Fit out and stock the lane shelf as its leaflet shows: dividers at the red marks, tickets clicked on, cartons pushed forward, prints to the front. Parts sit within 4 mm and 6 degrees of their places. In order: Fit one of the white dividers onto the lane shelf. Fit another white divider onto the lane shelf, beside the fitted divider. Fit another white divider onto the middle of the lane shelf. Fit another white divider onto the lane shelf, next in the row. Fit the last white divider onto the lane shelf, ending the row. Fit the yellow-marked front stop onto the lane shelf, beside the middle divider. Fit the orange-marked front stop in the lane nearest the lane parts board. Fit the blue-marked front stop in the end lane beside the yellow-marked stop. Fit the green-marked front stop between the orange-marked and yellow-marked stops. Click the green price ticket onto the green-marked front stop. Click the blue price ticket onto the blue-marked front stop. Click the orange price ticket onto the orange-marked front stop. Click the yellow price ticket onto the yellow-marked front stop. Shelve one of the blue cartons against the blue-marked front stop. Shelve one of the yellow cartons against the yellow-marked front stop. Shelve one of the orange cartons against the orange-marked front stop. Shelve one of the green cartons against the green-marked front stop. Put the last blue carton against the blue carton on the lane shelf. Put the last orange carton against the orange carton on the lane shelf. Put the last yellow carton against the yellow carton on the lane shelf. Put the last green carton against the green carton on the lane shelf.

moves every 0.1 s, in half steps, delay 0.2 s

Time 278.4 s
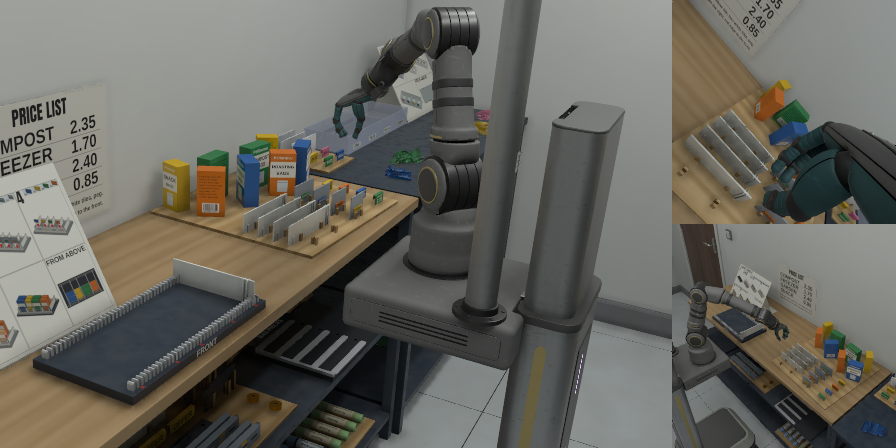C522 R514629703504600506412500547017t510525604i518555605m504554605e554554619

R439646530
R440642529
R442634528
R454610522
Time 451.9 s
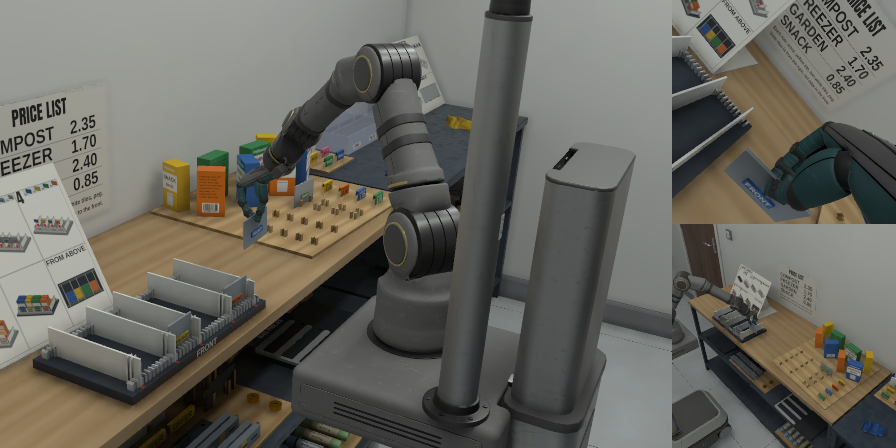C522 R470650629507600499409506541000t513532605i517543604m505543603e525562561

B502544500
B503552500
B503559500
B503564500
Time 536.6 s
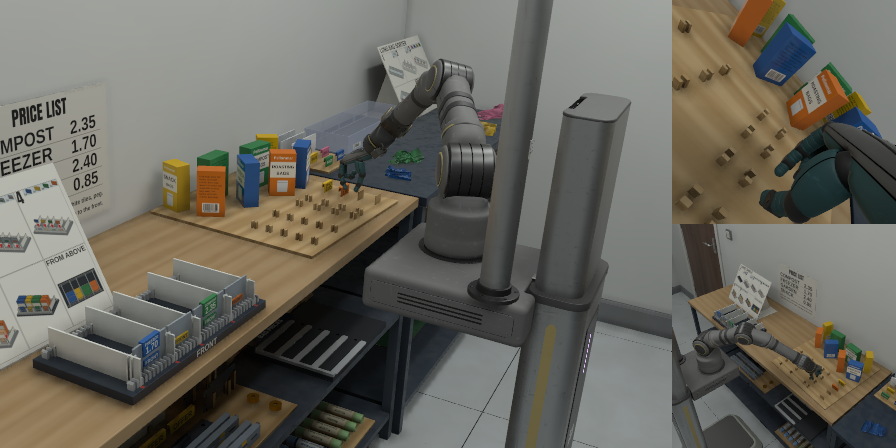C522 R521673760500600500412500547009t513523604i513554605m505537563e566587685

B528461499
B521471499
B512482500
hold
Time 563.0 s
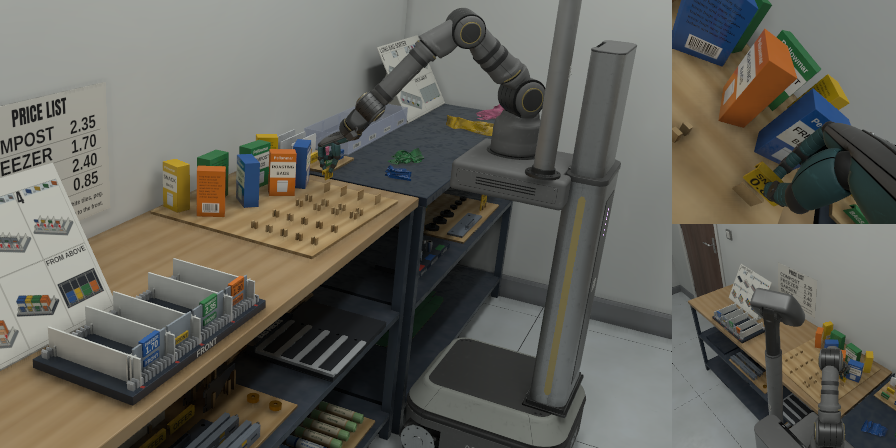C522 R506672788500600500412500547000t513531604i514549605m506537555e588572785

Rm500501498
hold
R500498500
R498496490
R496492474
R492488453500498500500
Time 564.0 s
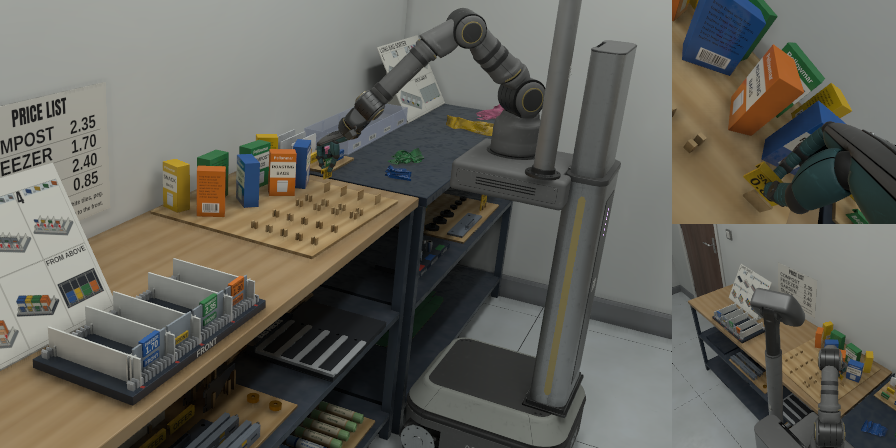C522 R505670781500600500412500547000t513531604i514549605m506538552e588573783

R483472393502496501500
R484472391502496501500
R483472393
R485474398502498501500
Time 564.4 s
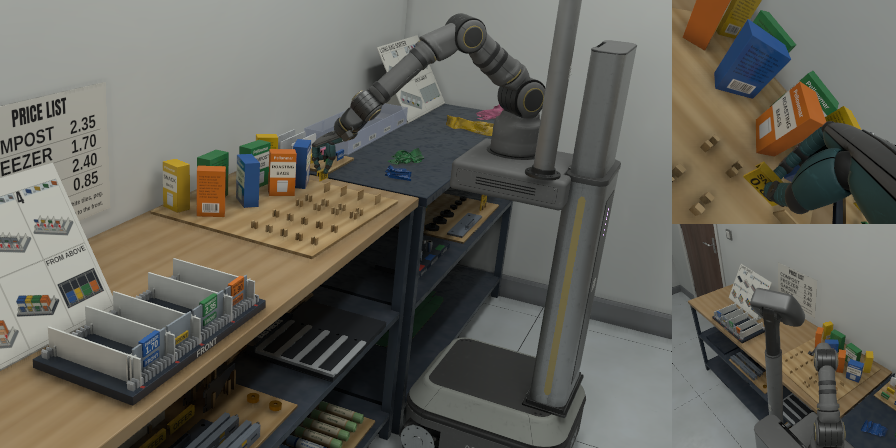C522 R502666764500600502411499545000t513531604i514549605m506538552e587577778

R487478408502498501500
R490482426
R492486447500498500500
R496490468
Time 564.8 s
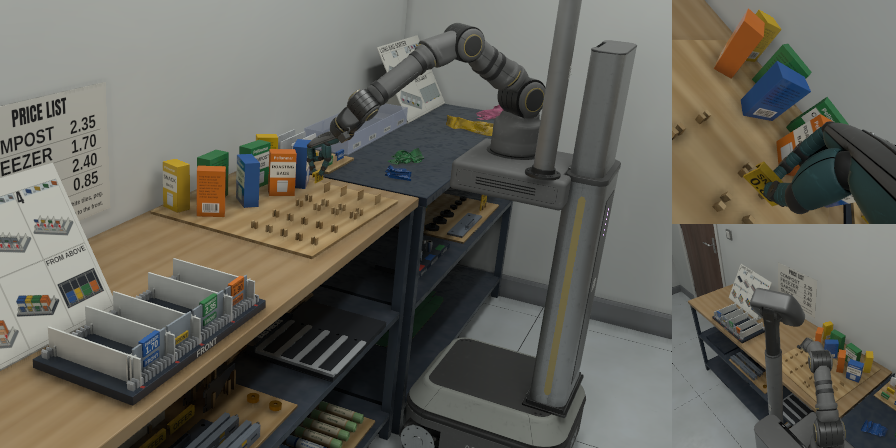C522 R499663749500600503410498544000t513531604i514549605m506538552e586582773

hold
hold
hold
hold
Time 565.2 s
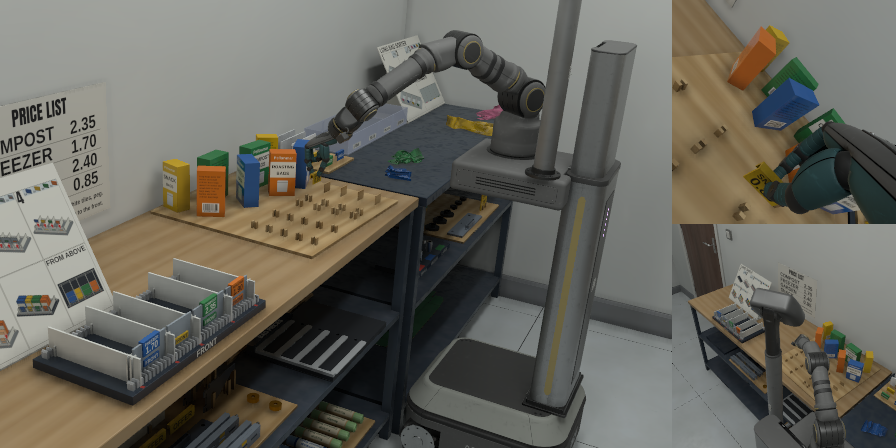C522 R499661743500600503410499544000t513531604i514549605m506538552e585584771

hold
B499503500
B498508500
B497515500
B497521500
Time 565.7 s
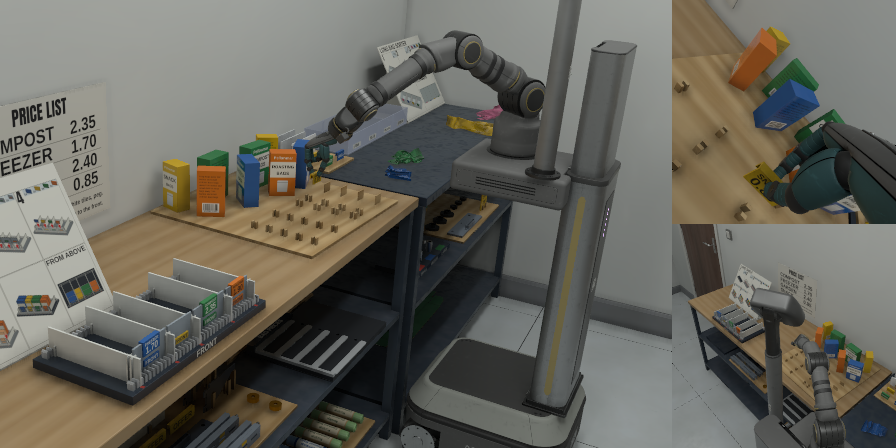C522 R499661742500600503410499544000t513531604i514549605m506538552e585584770

B495527500
B494532500
B493538500
B492544500
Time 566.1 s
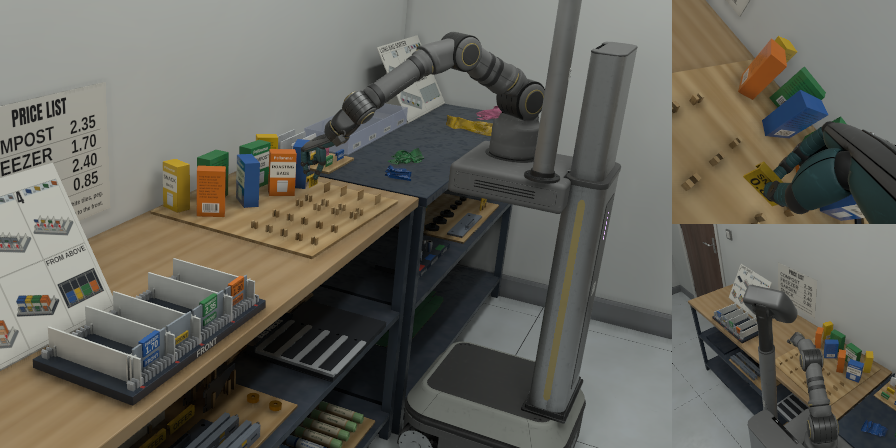C522 R496661733500600503410499544000t513531604i514549605m506538552e582584759

B491549500
B490553501
B489557501
B488561500
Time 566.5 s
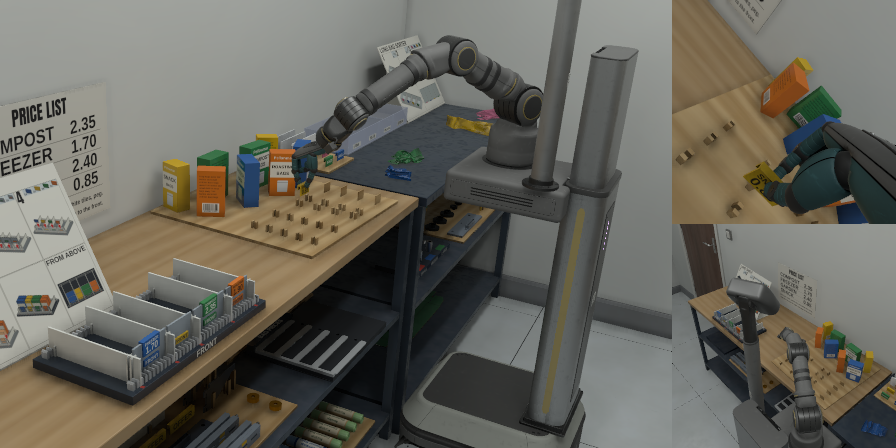C522 R490661714500600503410499544000t513531604i514549605m506538552e576584740

B488564500
B488567500
B487570500
R499500502 B486572500
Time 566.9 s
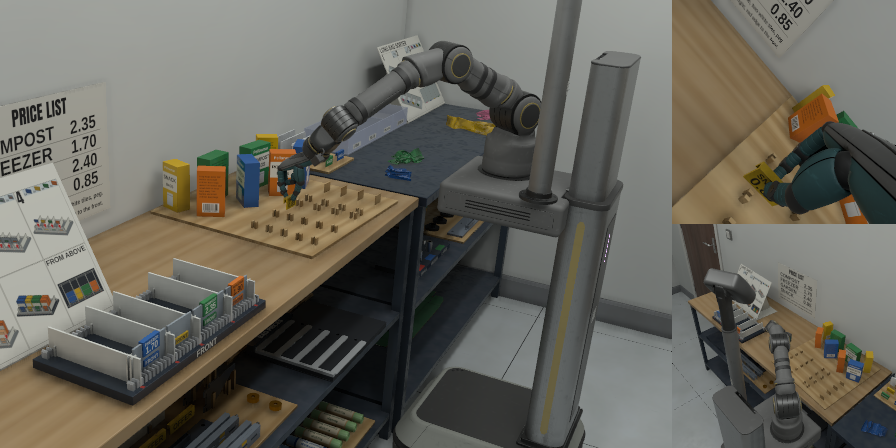C522 R483661688500600503410498544000t513531604i514549605m506538552e569584714

B486574501
B486574501
B486574500
B486574500
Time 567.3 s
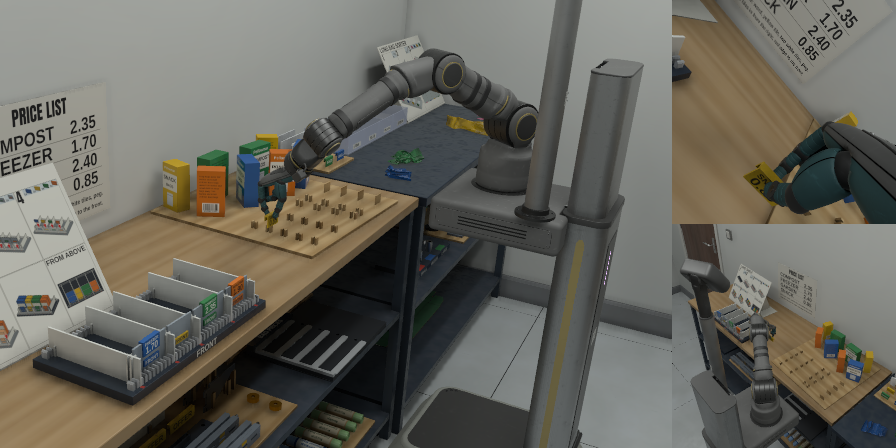C522 R475661658500600503410498543000t513531604i514549605m506538552e560584683

B486574500
B487573500
B487571500
B487568501
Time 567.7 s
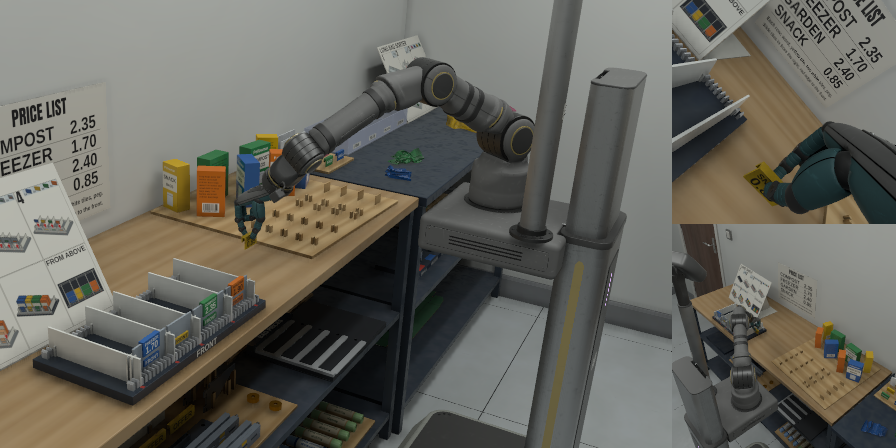C522 R466661628500600503410498543000t513531604i514549605m506538552e551584653

B487565501
B488563500
Rt502507498 B489559500
B490555500
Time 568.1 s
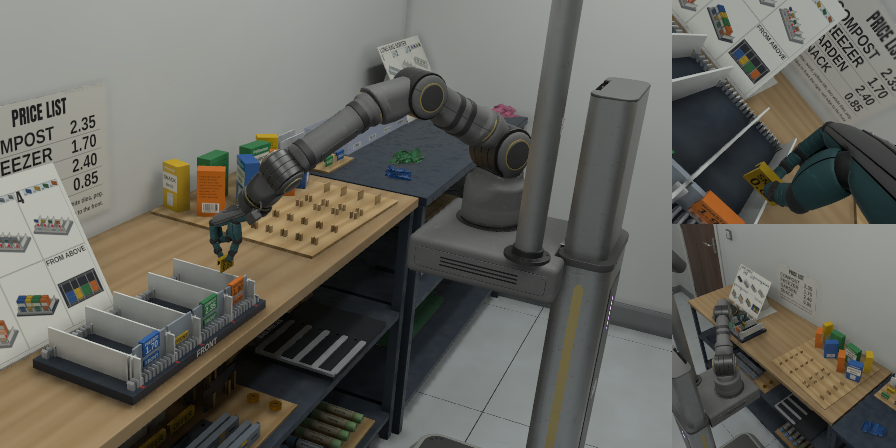C522 R458661599500600503410498543000t513531604i514549605m506538552e544584625

B491550500
B492545500
B493540500
B493535500
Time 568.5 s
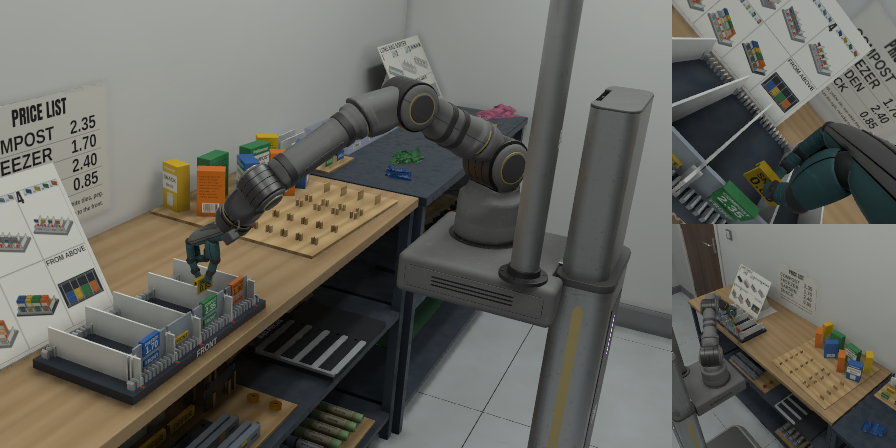C522 R452661577500600503410498543000t514531604i514549605m506538552e538584604

B494529500
B495523500
B497517500
B498511500
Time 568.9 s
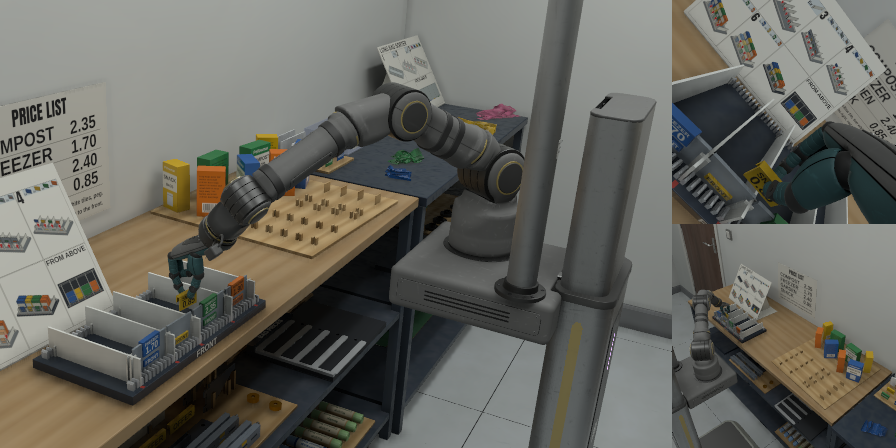C522 R448661563500600503410498543000t514531604i514549605m506538552e534584591

B499505501
hold
hold
hold
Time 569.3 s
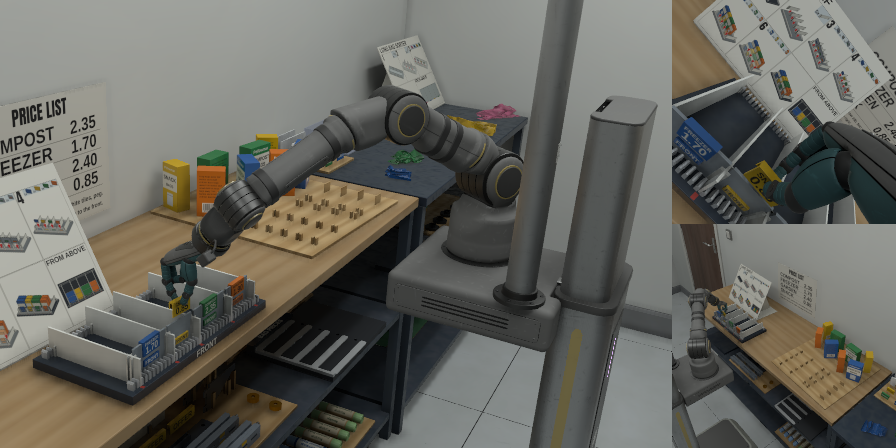C522 R447661559500600503410498543000t514531604i514549605m506538552e533584588

hold
R502508501502502496500
R504516502502504494500t500507498
R504522502
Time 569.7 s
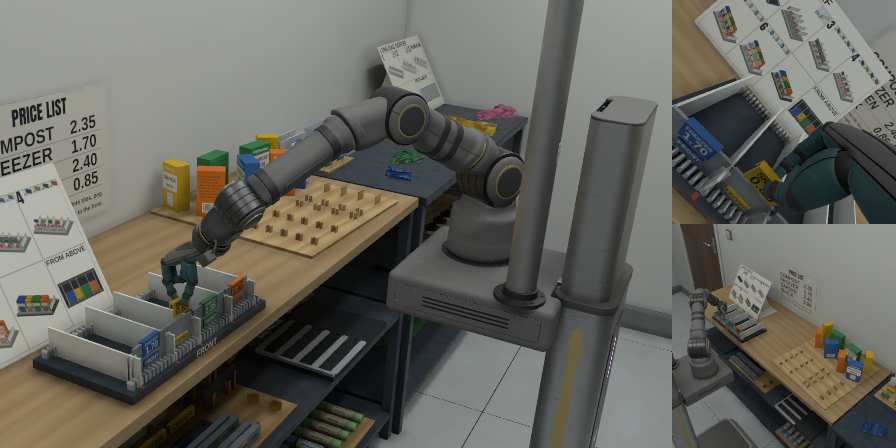C522 R447662560500600503410499543000t514531604i514549605m506538552e533585588

R502524501
R502524501
R499524502
R493518506
